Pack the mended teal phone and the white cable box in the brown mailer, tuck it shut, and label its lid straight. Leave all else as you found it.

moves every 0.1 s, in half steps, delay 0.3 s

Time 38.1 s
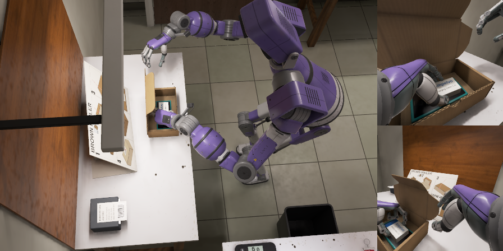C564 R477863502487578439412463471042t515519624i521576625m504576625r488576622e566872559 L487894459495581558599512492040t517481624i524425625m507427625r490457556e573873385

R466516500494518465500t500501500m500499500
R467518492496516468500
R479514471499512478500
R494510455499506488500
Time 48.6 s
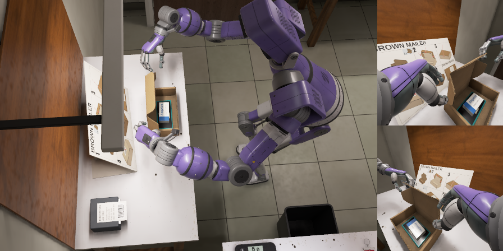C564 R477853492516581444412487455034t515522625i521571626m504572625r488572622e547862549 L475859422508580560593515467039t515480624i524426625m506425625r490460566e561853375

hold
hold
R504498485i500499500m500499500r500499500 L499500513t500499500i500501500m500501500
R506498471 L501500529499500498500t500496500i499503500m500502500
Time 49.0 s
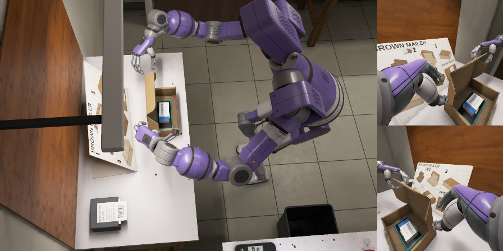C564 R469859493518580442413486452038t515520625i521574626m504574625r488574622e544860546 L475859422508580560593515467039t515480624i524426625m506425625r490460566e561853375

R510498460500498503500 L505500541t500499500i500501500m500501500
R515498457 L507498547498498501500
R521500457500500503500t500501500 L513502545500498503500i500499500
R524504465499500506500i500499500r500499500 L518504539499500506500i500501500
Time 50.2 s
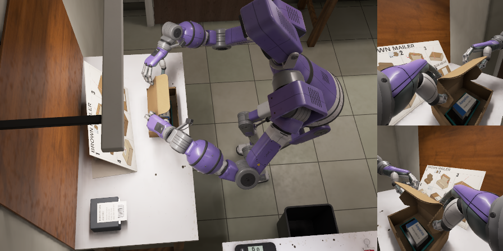C564 R482865482503581441418469453036t515521625i521573626m504572625r488573622e559875546 L485865435494581558590530467032t515476624i524428625m506429625r490460563e574865373

R517540503498498521500m500501500 L517542500498500521500t500501500i499500500m500499500
R511532502499498516500 L510532500497500517500
R504518502500500510500e521514492 L504520499500500510500
R500508500
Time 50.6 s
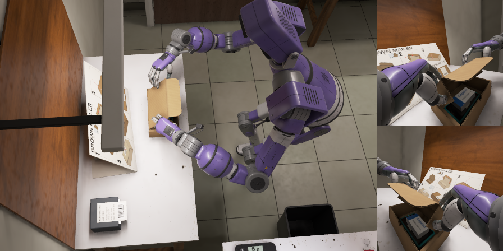C564 R486872482492580440423457453036t515521624i521572626m504573625r488573622e568880547 L490872436483580558584542467037t514479625i524426626m506428625r490460565e582869373

Ri500500501 L499504498500500500500
Rt500501501 Li501501500
R498502501t500499501i501502501m500502500r500502500 L499504498t501499500i501502499m500501500
R498500511i501502500 L500504490
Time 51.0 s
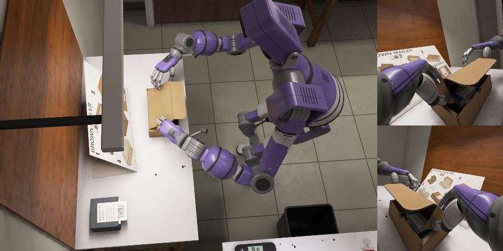C564 R487876483486579440427451453038t515520624i520573625m504574625r488573622e573883546 L491876435476578557580549467039t514480625i523426626m506427625r490460565e587872373

R498494521t500498500i501503500m500502500r500503500 L501502482
R500472527500502500500t500497500m500502500 L503500483
R502448526503508500500t500498500i499500500m500501500r500501500 Li499502500m500502500
R508422504507518502500m500499500
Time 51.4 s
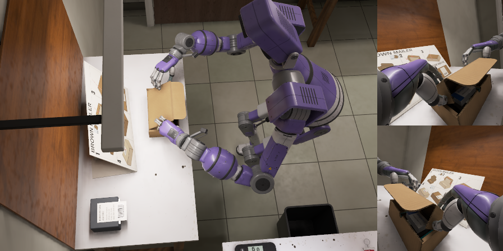C564 R487876483486579440427451453040t515520625i521575626m504575625r488575622e573883547 L491876435476579557581549466039t515480625i525426625m506426625r490460565e587872373

R515410474511526505500t500501500i500498500r500499500
R525416449514532505500e463498460 Lm500502499
R529430434514536505500r500498500 Li499502500
R537454418512538506500t500502500i500499500m500499500
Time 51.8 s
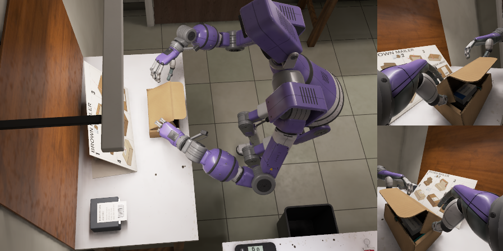C564 R487867488482580443424451456044t515517625i521576626m504576625r488576622e571881550 L491876433476579557581549466038t515480625i524426625m506427625r490460565e588871372

R541478408512536506500t500503500i500498500m500498500r500498500 Lt500502500i499501500m500500499
R542502405514536505500t500505499i500496499e475502422 L499500496500500497500
R540520406514536505500t500502500i500498500m500498500r500498500e467490445 L500500493499500496500t500503500i500499500m500498500
R532540422511530505500r500499500e474488467 L497498490500500493500t500504500i500497500m499496500
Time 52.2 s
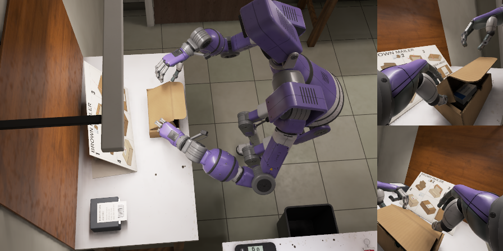C564 R493853475466584457417452472041t515518625i521574626m504575625r488575622e564881538 L491876433476579557581549466038t515479625i524426625m506427625r490460565e588871372

R524554435508524504500i500501500e492498469 L495496489500502490500t500502500m500497501
R515548452507514502500 L482500493497504490500t500505500i500494500m500494501
R506532468 L467508499493508490500t500502500i500497500m501498501r500500501
R501516484 L452514508490512490500t500506500i500494500m500494500
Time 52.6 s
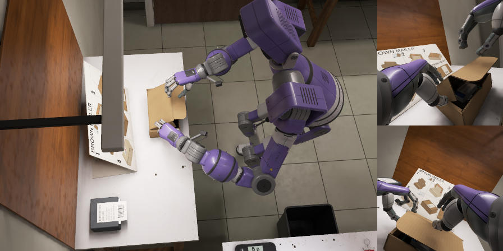C564 R501856457455585473414451488035t515522624i521572626m504573625r488573622e559880525 L491876431479579557582546466043t515482625i524424626m506425625r490460565e588870371

R499508496 L441518511487514489500t500502500i500499500m500498500
Rt501498500 L438522513485514489500t500507500i500495500m500493500
L443526514486514491500t500502500i500499500m500498500
L463540510490510493500t500505500i500495500m500495500
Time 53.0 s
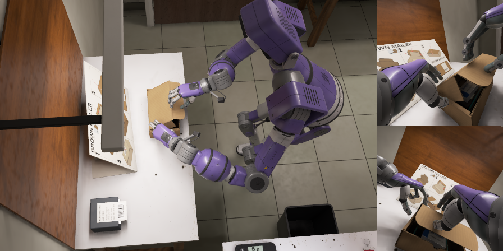C564 R503863450452585479414450492035t514522624i521572625m504572625r488573622e560881520 L486878431488583555583538460051t515486625i524419626m506420626r490460566e579868373

L486554505493504498500
L507548502t501503500
L514528502
L510512500500500500500t500501500
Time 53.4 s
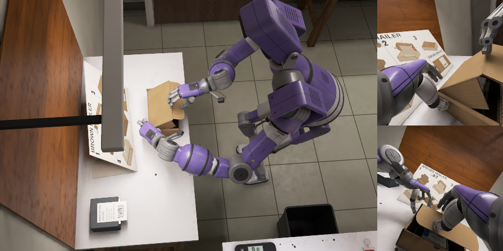C564 R503863450452585479414450492035t515522624i521572625m504572625r488573622e560882521 L475884433499588548581528449061t514492625i524415626m506415625r490460566e564863381

Rt501498500
hold
Li500501500
R497502500t500498500
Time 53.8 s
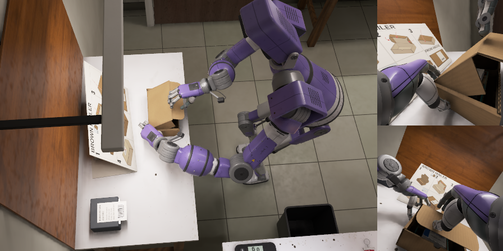C564 R503863450452585479414450492035t515522624i521572625m504572625r488573622e560882521 L476891434500589546581528448067t515494625i524412626m506413625r490460566e566866382

R493510500
R486520501
R477528499
R472534499t499500501 Li500502500
R468532496t499501501 Li500502499
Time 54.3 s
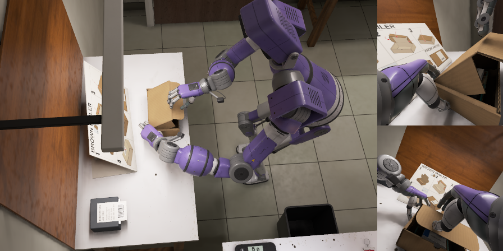C564 R502864450452585479414450492037t515520624i521572625m504572625r488573622e560882521 L477891434500589547581527448067t515494625i524412626m506413625r490460566e566866382

R469532498t499503500
R484534499t499505500e508504514
R503540500t500503499i500502500m500502500r500502500e517508517 Li501503500
R511534502e521510515
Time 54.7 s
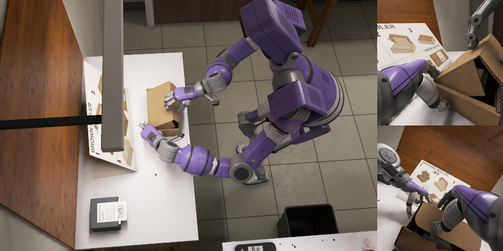C564 R498870450453586479414450492040t515517625i521572625m504572625r488573622e561882523 L477891434500589547581527448067t515494625i523412625m506413625r490460566e566866382

R513524501t500500499i500503500m500503500r500503500e519510509
R510512500t500499500i500504500m500504500r500504500e511506505 Li501503501
R510506500m500503500e507504502 Li501504501
R510504500t499496500i500505500m500505499r500505500
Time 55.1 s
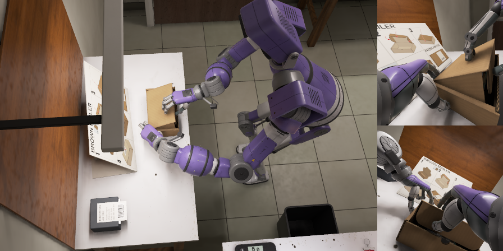C564 R497876450453585479414450492041t515518624i521574625m504575625r488574622e564884525 L476891433500589546581527448067t515494625i523412625m506413625r490460566e566866382

R510504500t500497500i500502500m500503500
R513514501t500494500i500505500m500506500r500507500
R516526501m500504500r500506500 L498498501
R516540501i499503500 L490484500i501500500
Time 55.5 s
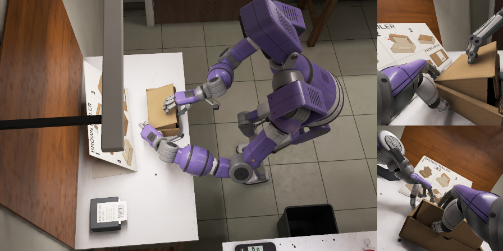C564 R499878450452585479414450492047t515516624i521578625m504580625r488579622e566885526 L476891434500588547581527448066t515494625i524414625m506413625r490460566e566866382

R510546500m500499500 L480466500
R507540500m500497500 L479448498i500499500
R503528500r500498500 L487442499i499498500
R502516499499500498500i500499500m500495500r500497500 L494458499t501499500
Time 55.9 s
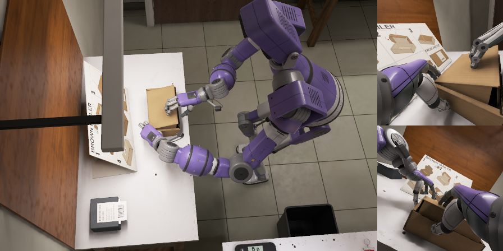C564 R502882450452585479414449492059t515511624i521584625m504587625r487586622e569886527 L476890434500589547581527448065t515494625i524415626m506413625r490460566e565865382

hold
Rm501494500
Rm501493500
R500502500t500501500i500498500m500495500r500497500 L499500496t500498500i500501500m500501500
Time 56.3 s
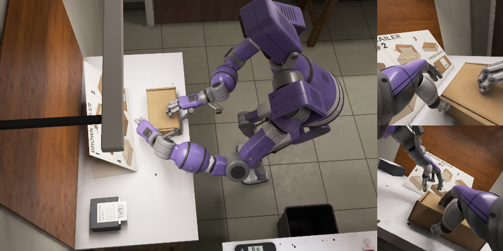C564 R503888450452585479414449492060t515510624i520584625m504588625r488585622e572887529 L473879433500589546581527448066t514494625i524413626m506413625r490460566e561861382

R500490500m500494500r500498500e490496500 L501498474499492506500t500496500i500502500m500502500
R499478498t500506500i500497500m500498500r500496500e483494497 L499496448497484512500t500498500
R496462501499500498500t501516498i500492499m500497499r500497500e479492495 L500496423494478519500t500498500i500501500
R490454507495500496500t501520497i500489499m500497499r500495500 L499494407495474524500t500494500i500503500m500504500r500500498
R481460519490500490500t500499500i501499500m500498500r500498500 L498494400496472525500t500496500i500504500m500505500r501500500
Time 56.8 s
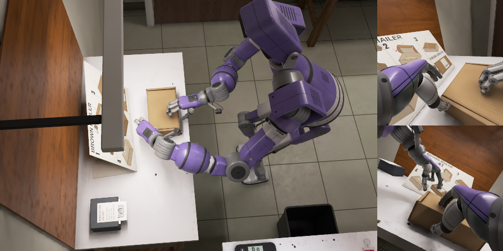C564 R503887450452585479414450492056t515511624i520582625m504583625r488583622e571887529 L473879430496589546582529451063t515492625i524414626m506414625r490460566e565862379

R476472528487502485500t499496501i501499501m500496501r500495500 L498494400496472525500t500496500i500505500m500505500r500500501e561502458
R469478535484502485500m500496501r500496500 L498494400495470526500t500497500i500505500m500504500r500500501
R468480538483502483500t500502500i500496500m500495500r500495500 L500494398493470525500i500501500m500501500
R468482538481502481500t500503500i500496500m500495500r500495500 L499494401493472525500t500493499i500503499m500504499r500500498
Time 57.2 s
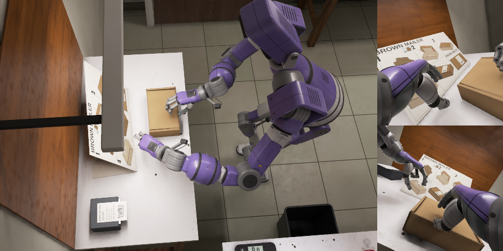C564 R501879452455586475412453494035t516527623i521573625m504580624r488578622e568885528 L472878413476588541584540463055t515488625i524417626m506417626r490460565e574863372

R467484539481500481500t500504500i500495500m500495500r500495500 L497494401495472526500t500497500i500505500m500505500r500500499
R464486539483500483500i500496500m500495500r500495500 L495496399495470526500t500496500r500500501
R466486538483502483500t500503500i500495500m500495500r500495500e485484526 L497498401495470524500t500497500i500504500m500504500r500500501
R467486539481502481500t500503500i500496500m500495500r500496500 L497498401495470524500t500496500i500505500m500505500
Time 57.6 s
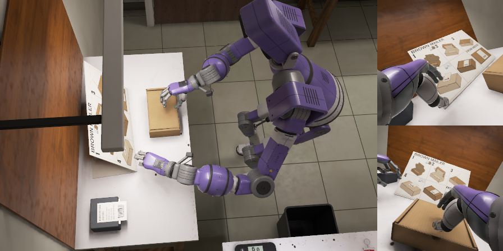C564 R495875459466587465407464500037t515521624i521572625m504576625r488573622e565883532 L471876392453583530582554479048t515484624i524420625m506421625r490460566e585863366

R467486539480502483500t500503500i500495500m500495500r500495500 L497496401495470526500t500496500i500505500m500505500
R465488540481502481500t500503500i500496500m500495500r500496500 L497496401495470526500t500496500i500505500m500505500
R467486539483502483500t500503500i500495500m500495500r500495500 L493498403493472525500t500496500i500505500m500505500
R466484538483502483500t500503500i500496500m500495500r500496500 L483506413494474522500t500496500i500504500
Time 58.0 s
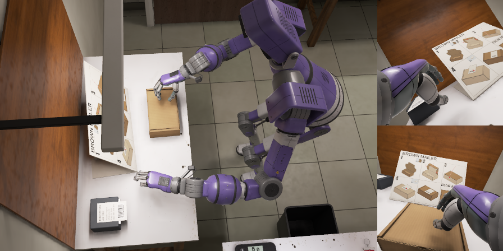C564 R488872466477586454403477505028t515525624i521567625m504569625r488567622e561880537 L470875371434574515574567493038t515480624i524426625m506427625r490460566e592865364

R467486536483502483500t500504500i500495500m500495500r500496500 L474516427496478518500t500499500i500501500m500501500
R470490534484500485500t500504500m500495500 L469524458497488510500t500494499i500503499m500503499r500500499
R477490527487500489500t500504500 L469526485498496504500t499500500i500501500m500501500r500499500
R488494514492500493500t500504500 L479514498t500495499i500503499m500503499r500500499
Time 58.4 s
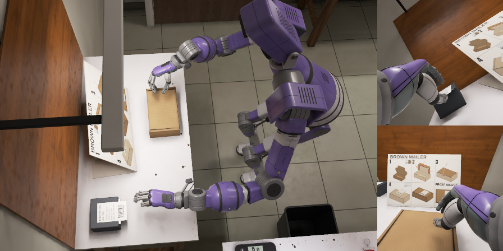C564 R482869474487581443401490508019t515528624i521561625m504563625r488562622e558877540 L468874350421561498561579503027t515475624i524433625m506433625r490460566e593868367

Rt500501500i500499500 L491506502t500501500i500499500m500499500r500500501
Rt500507498i499496498m500498499 Li500499500
Rt500501500i500501500m499500500
Rt500503499i500499499m500499499 Lt500500501i500500501
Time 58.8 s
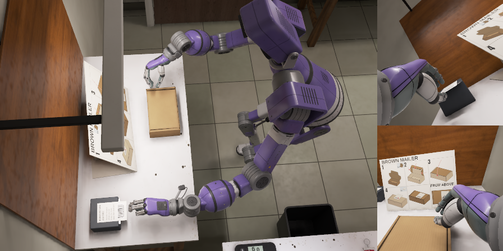C564 R477867479494577436400500508010t515533624i521558625m504559625r488559622e556874542 L462878344418557493557582506022t515472624i524435625m506435625r490459566e583873377

Rt500506498i500497499m500498499 L494506499t500497500i500501500m500501500r500500499
Rt501511497i500493498m500497499 L484512499t500499500i500501500r500500499
Rt501510497m500497499 L476516501t500497499i500502499
L473514500500498500500t500494498i500503499m500503499r500500498
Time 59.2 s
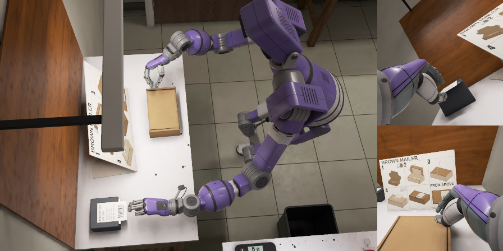C564 R477867479495577436400500509006t515536624i521557625m504558625r488559622e556874541 L462878344419558493557582505024t515473624i524434625m506434625r490460566e582873377

Rt499492503i500505502m500503502 L474508499t500501500i500499500m500499500r500500501
Rm500504502 L476502498t500498500i500501500m500501500r500500499
Ri500504501 L479500498t500503501i500499501m500500501r500500501
Rt500497501 L483500500t500501500i500499500m500500501
